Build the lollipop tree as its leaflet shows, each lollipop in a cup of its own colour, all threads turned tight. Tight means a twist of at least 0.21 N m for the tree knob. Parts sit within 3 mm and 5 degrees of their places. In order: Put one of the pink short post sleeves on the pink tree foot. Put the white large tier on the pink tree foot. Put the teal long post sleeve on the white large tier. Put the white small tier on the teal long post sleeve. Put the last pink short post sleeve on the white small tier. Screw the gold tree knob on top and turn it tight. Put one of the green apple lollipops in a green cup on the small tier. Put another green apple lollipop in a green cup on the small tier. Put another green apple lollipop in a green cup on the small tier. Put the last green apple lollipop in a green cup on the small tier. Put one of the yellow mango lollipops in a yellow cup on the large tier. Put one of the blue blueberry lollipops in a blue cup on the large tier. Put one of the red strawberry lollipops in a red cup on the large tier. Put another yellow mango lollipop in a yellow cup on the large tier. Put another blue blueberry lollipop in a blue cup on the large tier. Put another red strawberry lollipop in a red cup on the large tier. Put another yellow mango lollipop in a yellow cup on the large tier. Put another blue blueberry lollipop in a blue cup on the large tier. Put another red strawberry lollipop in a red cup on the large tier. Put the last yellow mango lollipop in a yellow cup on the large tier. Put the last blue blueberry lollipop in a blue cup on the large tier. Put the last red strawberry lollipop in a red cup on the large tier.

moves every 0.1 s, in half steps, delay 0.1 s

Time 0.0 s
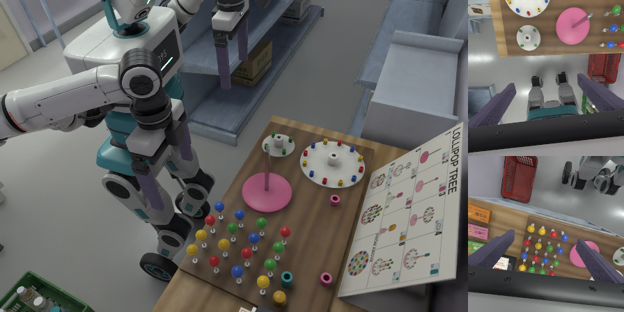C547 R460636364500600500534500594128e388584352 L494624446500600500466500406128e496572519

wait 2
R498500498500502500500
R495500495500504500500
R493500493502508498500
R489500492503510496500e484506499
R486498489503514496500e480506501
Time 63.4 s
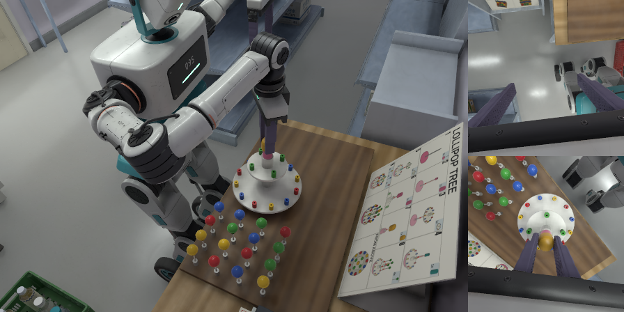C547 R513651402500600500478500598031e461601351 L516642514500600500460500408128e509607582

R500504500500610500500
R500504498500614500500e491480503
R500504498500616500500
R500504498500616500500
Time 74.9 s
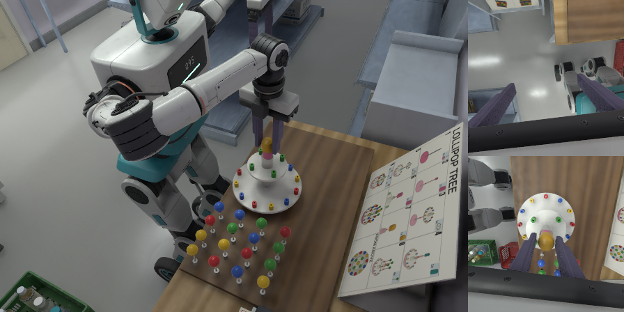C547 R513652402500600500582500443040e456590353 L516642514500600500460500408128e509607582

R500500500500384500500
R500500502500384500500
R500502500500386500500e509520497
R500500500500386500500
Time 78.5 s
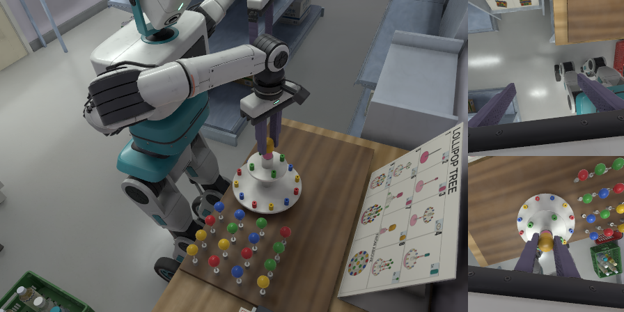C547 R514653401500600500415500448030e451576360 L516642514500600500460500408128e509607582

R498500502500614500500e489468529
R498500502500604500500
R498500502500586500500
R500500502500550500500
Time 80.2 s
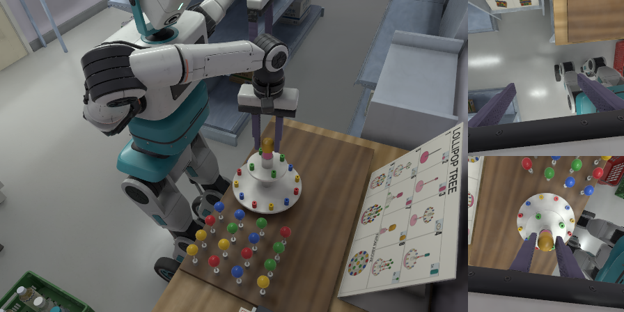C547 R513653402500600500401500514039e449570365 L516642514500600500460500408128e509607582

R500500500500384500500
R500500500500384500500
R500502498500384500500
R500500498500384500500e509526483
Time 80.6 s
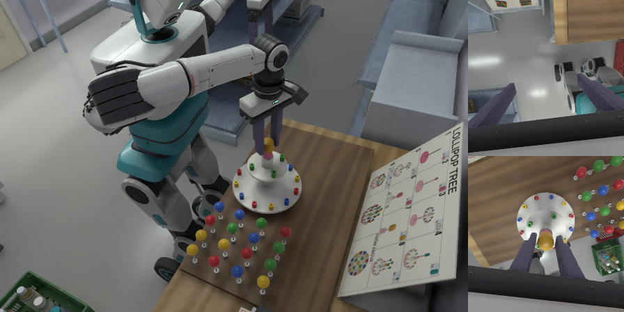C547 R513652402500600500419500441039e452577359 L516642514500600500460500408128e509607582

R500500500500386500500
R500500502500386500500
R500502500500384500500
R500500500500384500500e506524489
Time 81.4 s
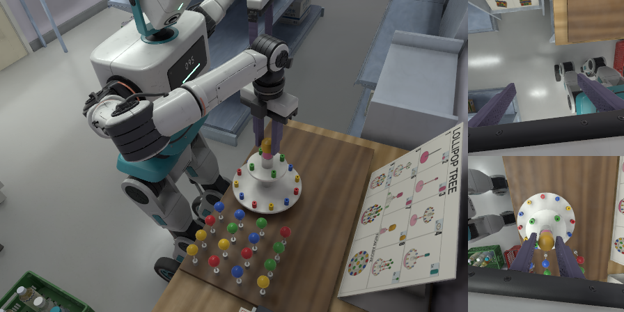C547 R513653402500600500582500443039e456589353 L516642514500600500460500408128e509607582

R500500500500386500500
R500502500500384500500
R500502500500384500500e507518495
R500500500500384500500
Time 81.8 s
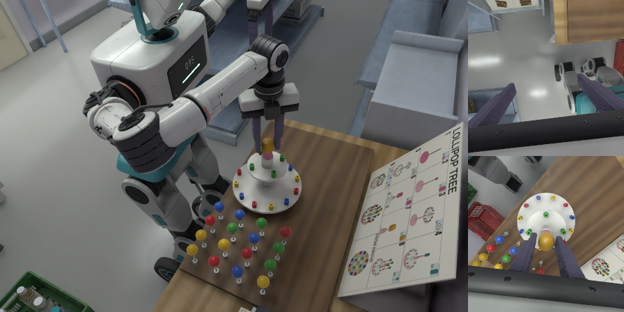C547 R513653402500600500599500517039e458594352 L516642514500600500460500408128e509607582

R500500502500384500500
R500500500500384500500
R500500500500384500500e506514499
R500500498500386500500
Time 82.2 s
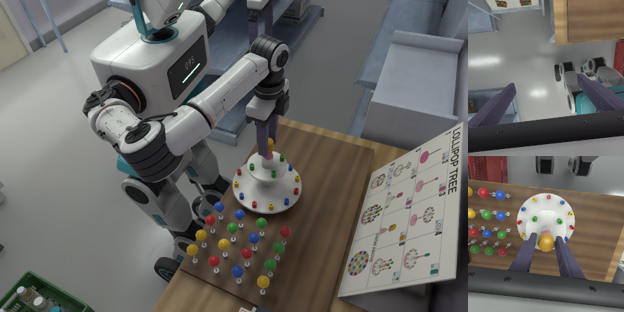C547 R513653402500600500549500587039e460599351 L516642514500600500460500408128e509607582

R500500500500398500500
R500502500500414500485
R500500500498450500500
R500500500498484500500
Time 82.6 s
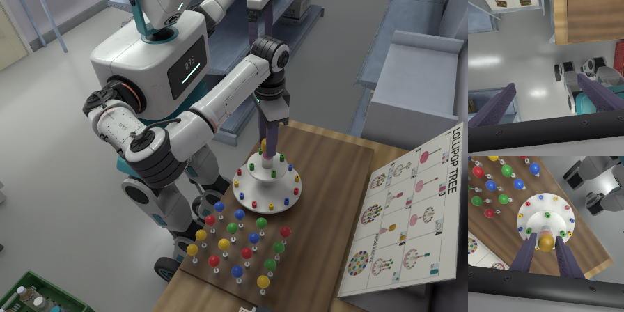C547 R513653402500600501469499595038e461603350 L516642514500600500460500408128e509607582

hold
R500500500500506500500
R500500500500538500492e496488501
R500500500500574500500
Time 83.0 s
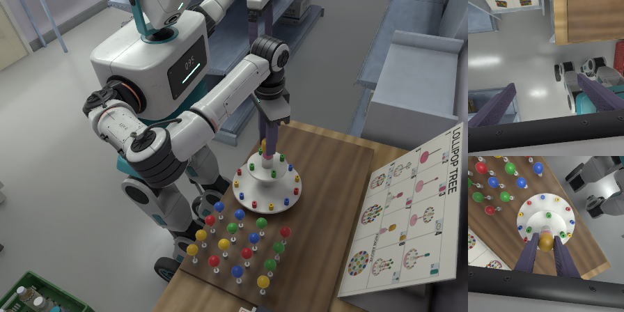C547 R513653402500600500471500596031e461603350 L516642514500600500460500408128e509607582

R500500500500596500500
R500500500500610500500
R500500498500616500500e489476502
R500500498500616500500
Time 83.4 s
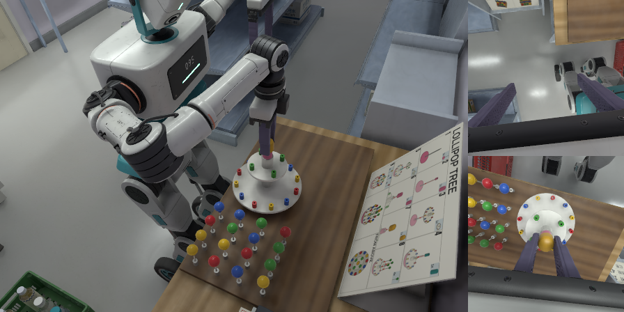C547 R513653402500600500546500589030e460600351 L516642514500600500460500408128e509607582

R500500498500616500500
R500500498500616502500
R500500498500616502500e491476507
R498500498500616502500
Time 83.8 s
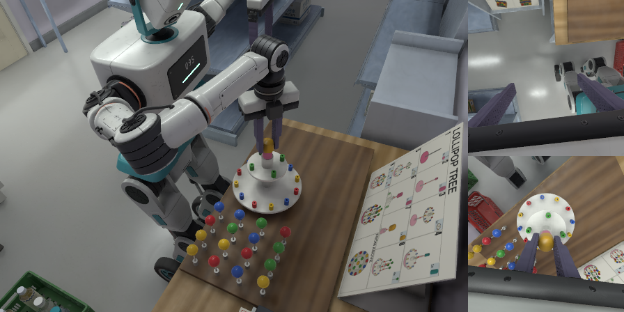C547 R513653402500600500598500520030e458595351 L516642514500600500460500408128e509607582

R498500498500616502500
R498500498500616502500e492474509
R498500498500616502500
R498500498500616502500
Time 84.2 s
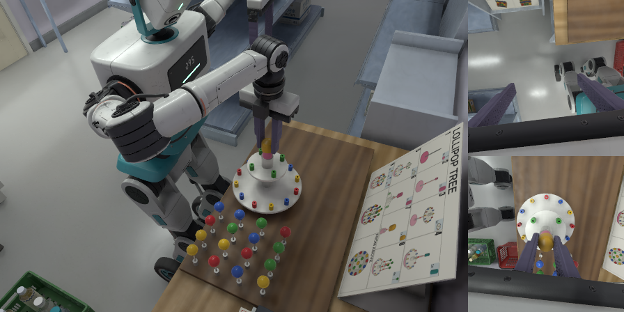C547 R514653402501600500577500436030e456590353 L516642514500600500460500408128e509607582

R496500497500616502500
R496500497500616502500e490472512
R496500499500616502500
R496500499502616502500
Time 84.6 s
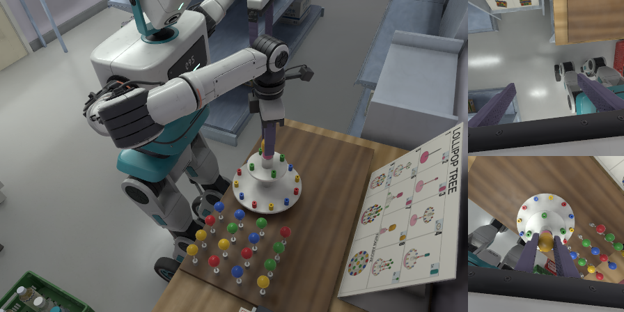C547 R514653402500600500498500400030e454584355 L516642514500600500460500408128e509607582

R496500499502614502500e489472516
R498500500500616500500
R498500500500616500500
R498500500500616500500
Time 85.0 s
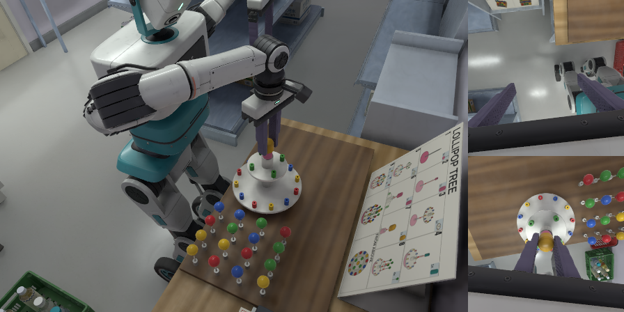C547 R514653402500600500421500439030e452578359 L516642514500600500460500408128e509607582

R498500502500616500500e490466525
R498500502500614502500
R498500502500602502500
R498500500500586500500
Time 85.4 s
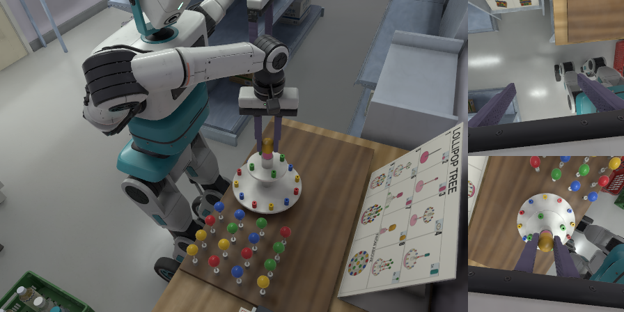C547 R513653402500600500402500521030e450571364 L516642514500600500460500408128e509607582

R498500500500550500500
R500500500500516502500
hold
hold
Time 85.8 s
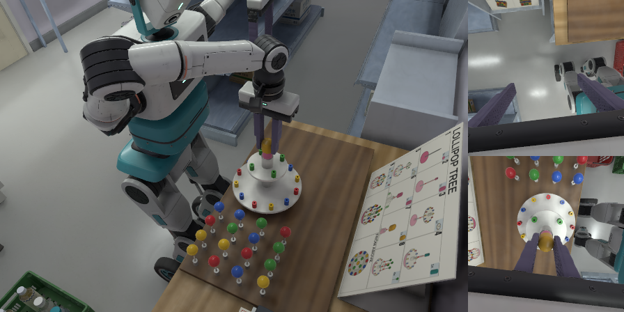C547 R513653402500600500414500550030e449568367 L516642514500600500460500408128e509607582

R500500500500500500510
R500500500500500500509
hold
hold
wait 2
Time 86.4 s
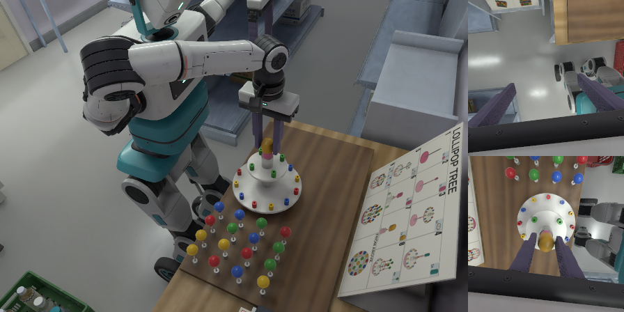C547 R513653402500600500414500551039e449568367 L516642514500600500460500408128e509607582

R500500500500494500500
R500500500500466500500
R500500500500436500500
R500500500500410500500e505522481
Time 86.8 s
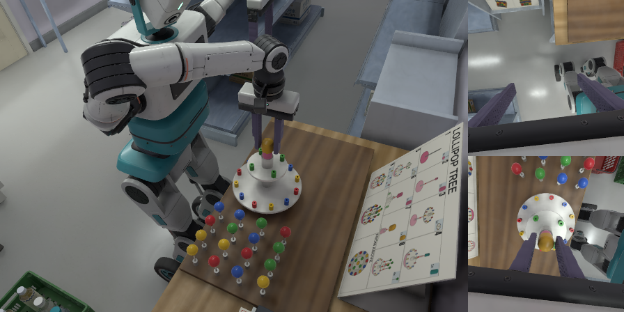C547 R513653402500600500408500540039e449569366 L516642514500600500460500408128e509607582

R500500500500392500500
R500500500500386500500
R500500500500384500500
R500500500500384500500e509526481
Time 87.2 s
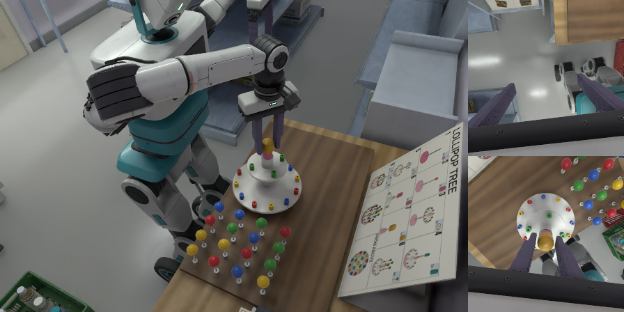C547 R513653402500600500407500464039e451576361 L516642514500600500460500408128e509607582

R500500500500384500500
R500500500500384500500
R500500500500384500500
R500500500502386500500e506524487
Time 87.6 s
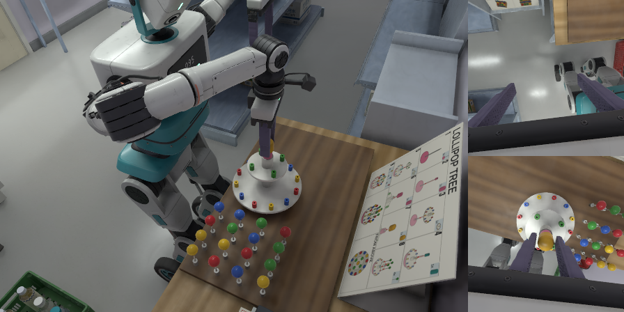C547 R513653402500600500481500402039e454582356 L516642514500600500460500408128e509607582

R500500500502386500500
R500500500500384500500
R500500500500384498500e508522491
R500502500500384500500
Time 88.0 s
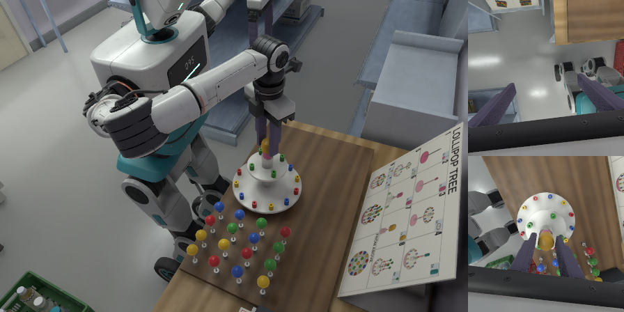C547 R513653402500600500564500423039e456588354 L516642514500600500460500408128e509607582

R500500500500384500500
R500500500500384500500e507520493
R500500500500384500500
R500500502500384500500
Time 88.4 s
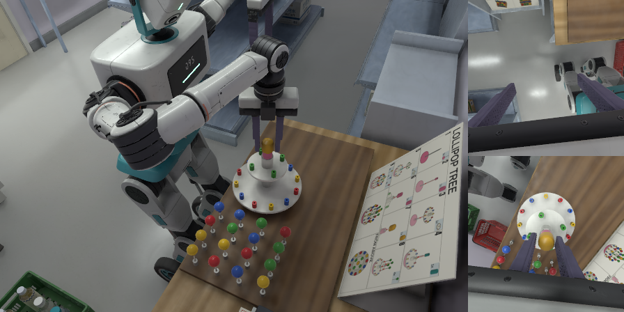C547 R513653402500600500600500502039e457593352 L516642514500600500460500408128e509607582

R500502500500386500500e507520495
R500502500500386500500
R500500500500386500500
R500500500500400500500
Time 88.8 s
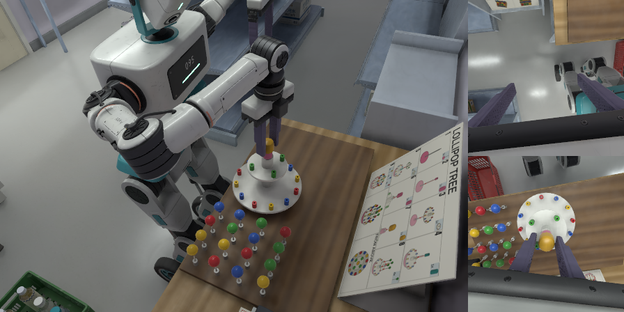C547 R513653402500600500570500571039e459598351 L516642514500600500460500408128e509607582

R500500500500422500484e504506501
R500500500500456500500
R500500500500486500500
hold
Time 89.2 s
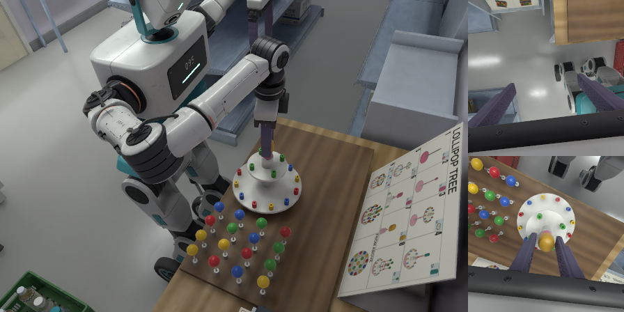C547 R513653402500600500518500598039e460600350 L516642514500600500460500408128e509607582

R500500500500500500500
hold
R500500500500506500500
R500500500500534500500
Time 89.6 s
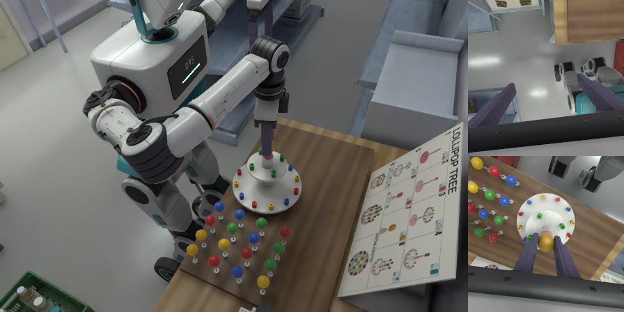C547 R513653402500600501518500598031e460600351 L516642514500600500460500408128e509607582

R500500500500564500500
R500500498500590500500
R500500498500608502500e493478505
R498500498500616502500
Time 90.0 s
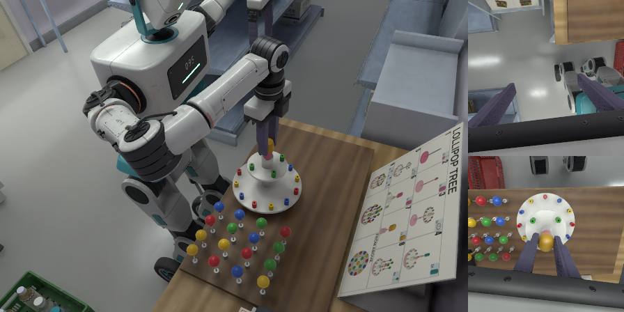C547 R513653402500600501567499574031e459599351 L516642514500600500460500408128e509607582

R498500498500616502500
R498500498500616502500
R498500498500616502500e491474507
R498500498500616502500
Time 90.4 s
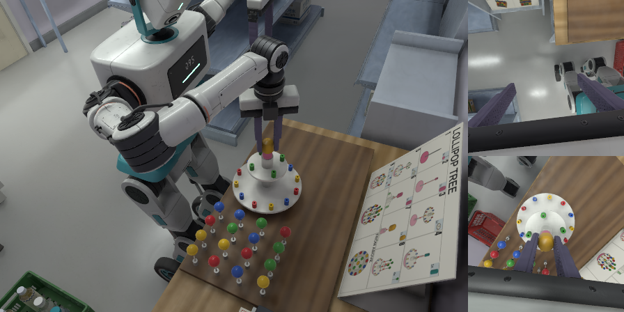C547 R514653402500600501600500494031e458594351 L516642514500600500460500408128e509607582

R498500498500616502500
R498500498500616502500
R498500498500616502500e492474511
R498500500500616502500
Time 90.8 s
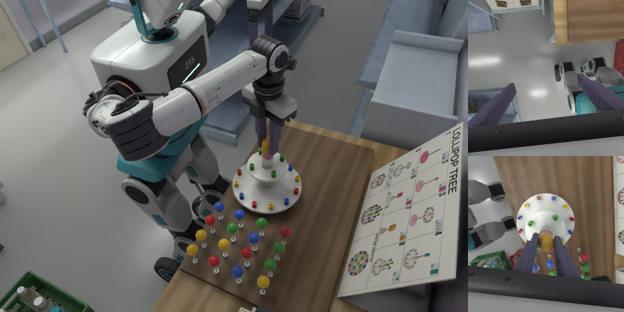C547 R514653402501600500558500419031e456589353 L516642514500600500460500408128e509607582

R498500500502616502500
R498500500502616502500e489472514
R498500500502616502500
R498500500500618502500
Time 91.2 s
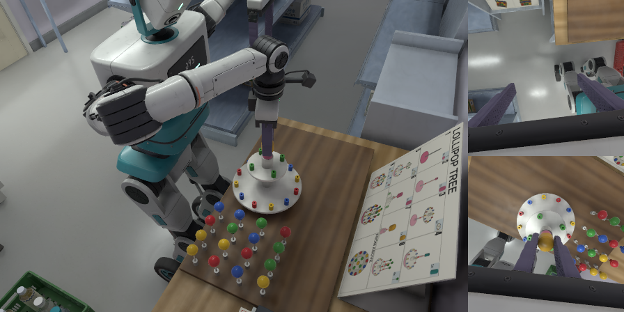C547 R513653402500600500474500403032e454583356 L516643514500600500460500408128e509607582

R500500498500618500500
R500500498500618500500e486466520
R498500498498620502500
R498500500498620502500
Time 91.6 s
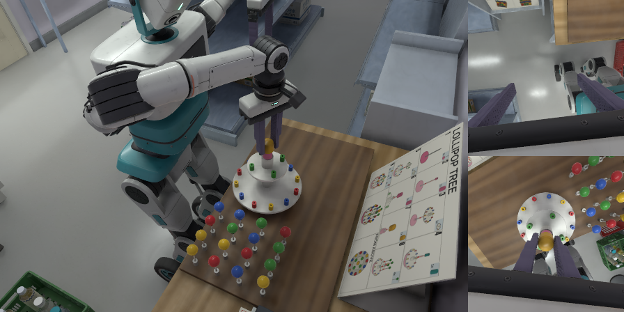C547 R513653402500600501408500460032e452577359 L516642514500600500460500408128e509607582

R498500498500616500500
R498500498500602500500
R498500500500582502500
R498500500500548502500
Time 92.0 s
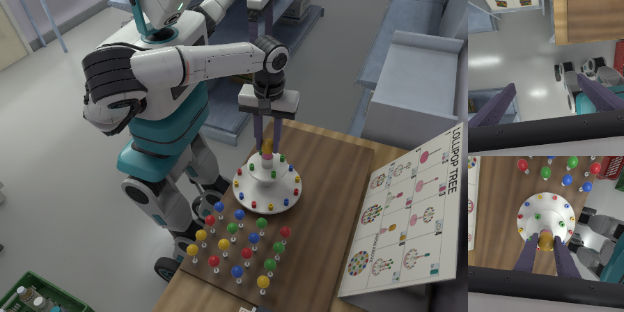C547 R514653402500600500407500538032e450571365 L516642514500600500460500408128e509607582

hold
R498500500500504500500
R498500500500502500490
hold
R498500500500504500500
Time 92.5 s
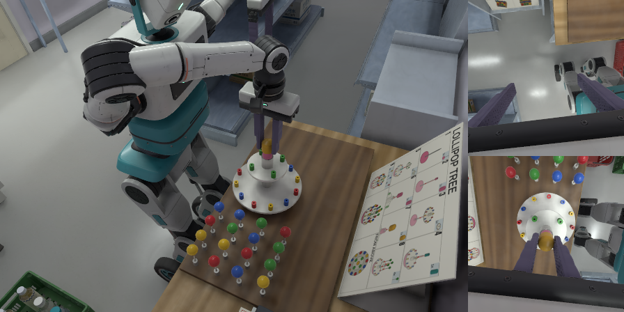C547 R514653402500600500413500550031e449569366 L516642514500600500460500408128e509607582

R498500500500510500500
R498500500500514500500
R498500502500518502500
R498500502500522502500
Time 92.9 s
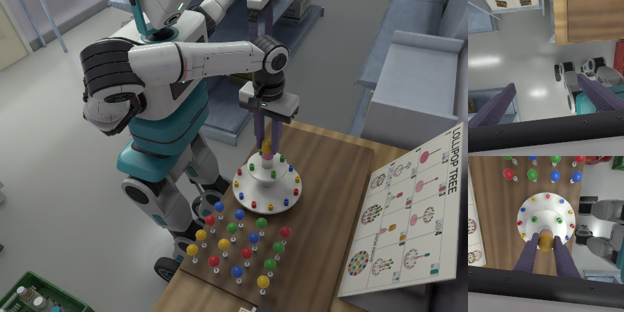C547 R514653402501600500416500554031e449569366 L516642514500600500460500408128e509607582

R498500500500524500500
R498500500500522500500
R498500500500518502500
hold
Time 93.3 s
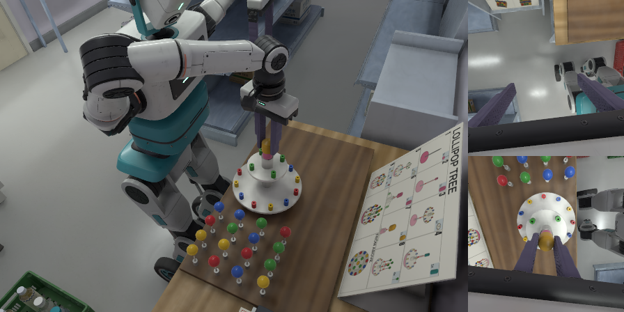C547 R514653402500600500424500565031e449568368 L516642514500600500460500408128e509607582

hold
R498500500500504500510
R498500500500502500509
R498500500500502500500
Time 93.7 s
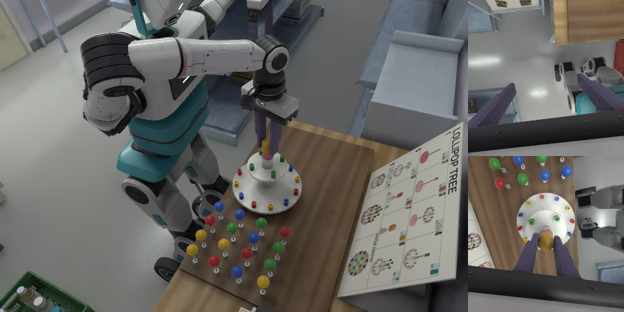C547 R514653402500600500428500569030e449567368 L516642514500600500460500408128e509607582

hold
hold
hold
R502496500
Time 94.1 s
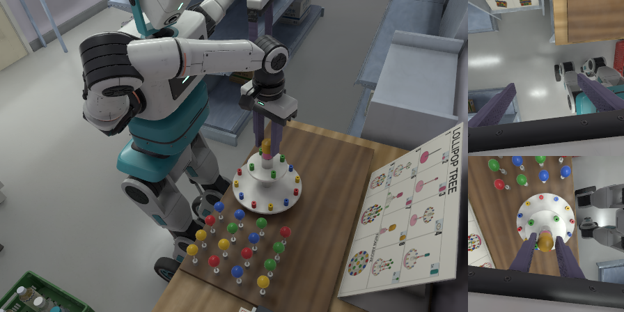C547 R513653402500600500428500570039e449567368 L516642514500600500460500408128e509607582

R500476500
R500452500500496500500
R500444500500474500500e489490504
R500448500500450500500
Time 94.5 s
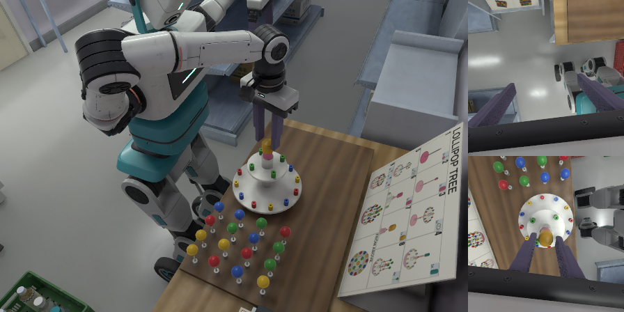C547 R513646402500600500426500567039e447566369 L516642514500600500460500408128e509607582

R501458494500436500500
R498472489500430500500
R496484485500430500500
R498490479500430500500
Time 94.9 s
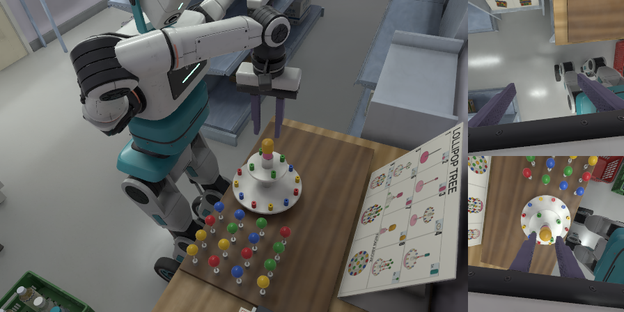C547 R513638400500600500403500523039e446568366 L516642514500600500460500408128e509607582

R496496475500428500500
R495504471500426500500
R494510466500424500500
R494514464500426500500e491526472
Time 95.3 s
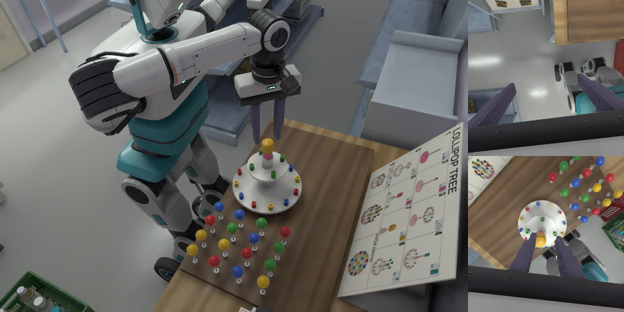C547 R512638394500600500405500467039e446573360 L516642514500600500460500408128e509607582

R494520462500426500500e491526472
R493526460498426500500e491530470
R493528460500426500500e489532470
R492530462500426500500
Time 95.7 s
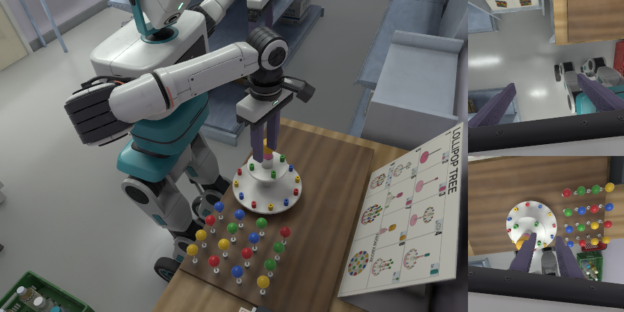C547 R511642387500600500433500426039e444580353 L516642514500600500460500408128e509607582

R495526469500426500500
R496524475500426500500
R496524477500426500500
R496526475500426500500
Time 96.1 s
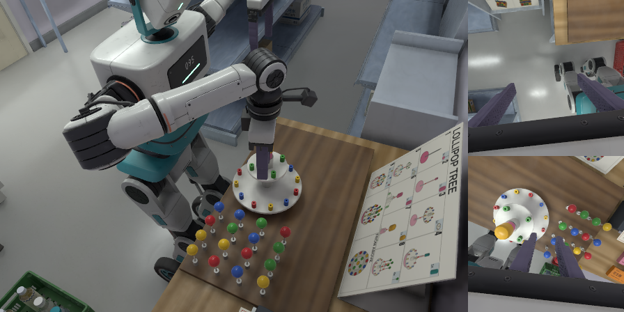C547 R509648379500600500484500401039e442587347 L516642514500600500460500408128e509607582

R496526475500426500500e491522484
R496528475500426500500e488520486
R494530475500426498500e490524486
R494532475500424500500
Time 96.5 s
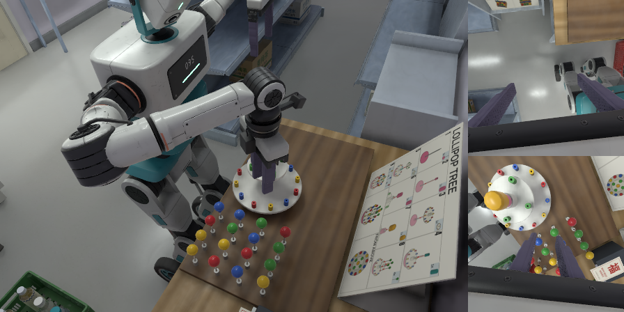C547 R508654373500600500547500412039e440593343 L516642514500600500460500408128e509607582

R496532475500424500500
R498532479500426500500
R497532481500426500500
R497534483500426500500e492518490
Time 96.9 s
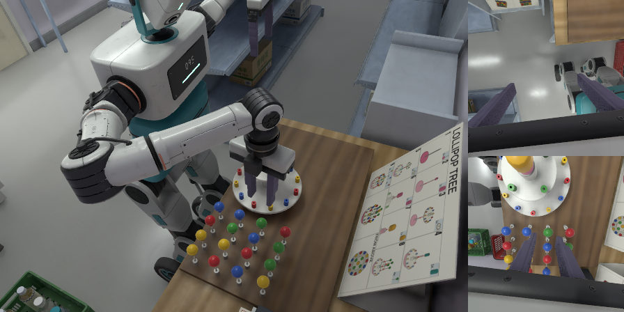C547 R507662368500600500588500452039e438599340 L516642514500600500460500408128e509607582

R498538487500426498500
R497540491500426500500
R499538494500432500500
R500534498500442500500
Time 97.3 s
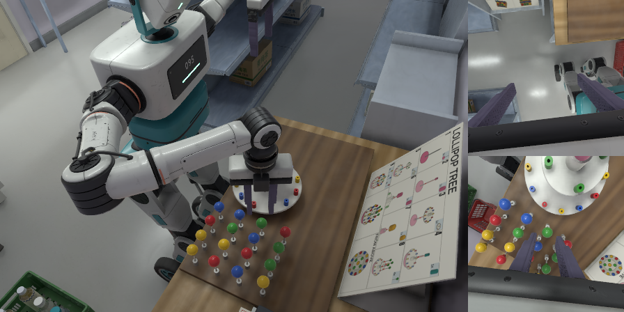C547 R507670365499600500600500506039e437604338 L516642514500600500460500408128e509607582

R500530500500462500500
R500526500500482500500
R498516500
hold
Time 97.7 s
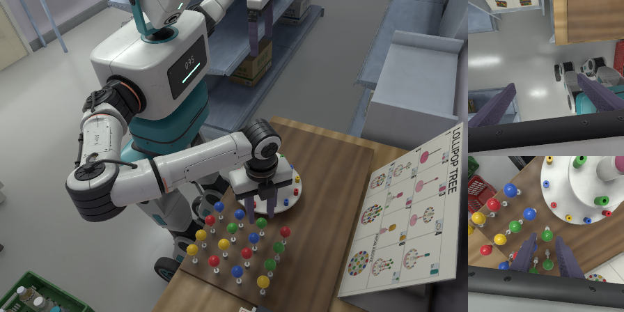C547 R507676365499600500595500531039e437608337 L516642514500600500460500408128e509607582

R500500500
hold
R502502500
R504512501
R506524501
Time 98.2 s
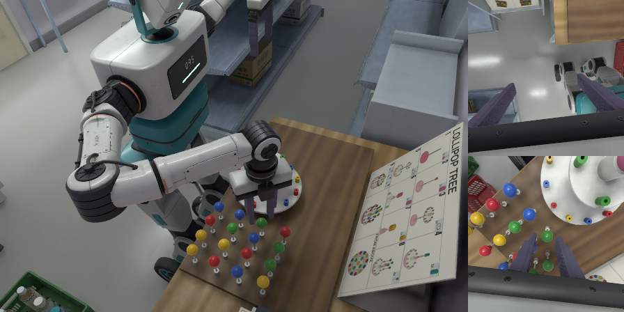C547 R507677365500600500595500530039e437608337 L516642514500600500460500408128e509607582

R504532501e504504501
R502534500
R500528500
R500520500
